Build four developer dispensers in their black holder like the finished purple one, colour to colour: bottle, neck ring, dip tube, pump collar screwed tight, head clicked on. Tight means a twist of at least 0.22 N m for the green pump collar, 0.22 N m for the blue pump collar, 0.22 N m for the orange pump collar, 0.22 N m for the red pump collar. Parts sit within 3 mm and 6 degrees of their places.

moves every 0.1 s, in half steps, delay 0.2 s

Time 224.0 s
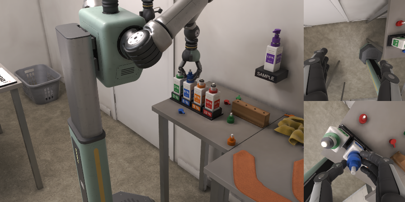C529 R545674633500600500599500488033t500474645i523522646m500524647r477522647e548557570 L490641712499600499547500412126t500576645i523426647m500426647r477426647e420546695

R499500498500580500500t500518493i500491497m500489496r500491497
R499498498500600500500t500516495m500488497
R499498498500610500500t500516494i500493498m500484495r500494498
R499498498500612500500t500516494i500492498m500482495r500495499
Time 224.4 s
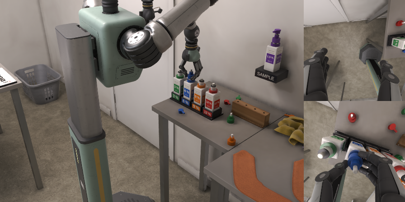C529 R545674633500600500583500445029t500479643i523518645m500525647r477516644e551560569 L490641712499600499547500412126t500576645i523426647m500426647r477426647e420546695

R499498498500614500500t500516494i500491498m500481494
R500498496500612500500
R501500497500612500500t500517494
R499500498500612500500
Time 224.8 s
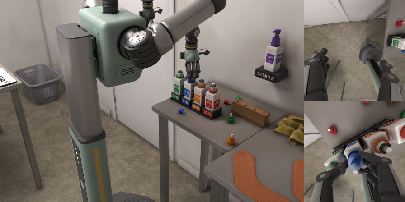C529 R545674633500600500515500401028t500479643i523518645m500525647r477510643e556567568 L490641712499600499547500412126t500576645i523426647m500426647r477426647e420546695

R500498496500612500500e510526498
R500498496500614500500
R499498496500612500500e506520500
R499498496500610500500e501506502
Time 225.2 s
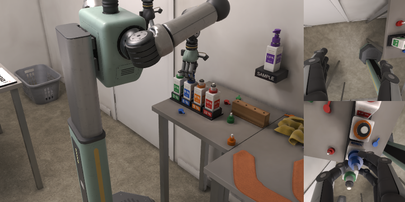C529 R545674633500600500435500424028t500480643i523518645m500525647r477510643e559574566 L490641712499600499547500412126t500576645i523426647m500426647r477426647e420546695

R499498496500610500500e499500503
R499498496500610500500e499502503
R499498496500612500500i500490497m500480494r500499500e500502500
R499498496500612500500e500502500
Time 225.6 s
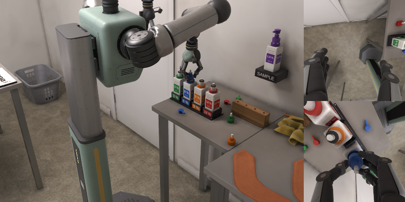C529 R545674633500600500400500497028t500480643i523518645m500525647r477510643e560576566 L490641712499600499547500412126t500576645i523426647m500426647r477426647e420546695

R499498496500612500500e500500500
R498498494501610502500e499500503
R497498497501602502500
R499500496500594500500e499502503
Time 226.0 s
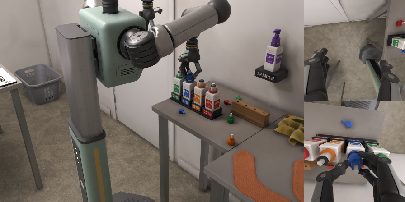C529 R545675633500600500431500573028t500480643i523518645m500525647r477509643e560576565 L490641712499600499547500412126t500576645i523426647m500426647r477426647e420546695

R499500496500580500500t500514495i500492497m500481494r500501500
R497498497500570500500t500515494i500491497e501506502
R497498499500560500500t500517494m500480494r500499500e497496503
R499500498500554500500r500499500e495492504
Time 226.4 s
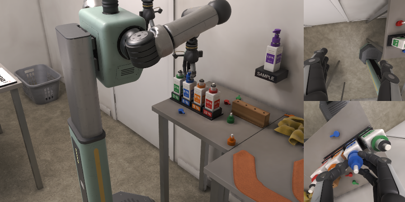C529 R545675632500600500491500600029t500479644i523517645m500525647r477509643e561576565 L490641711499600499547500412126t500576645i523426647m500426647r477426647e420546695

R499498496500546500500i500495498
R499498496500538500500i500497499m500478493
R499498498502528499500
R499498498502520499500
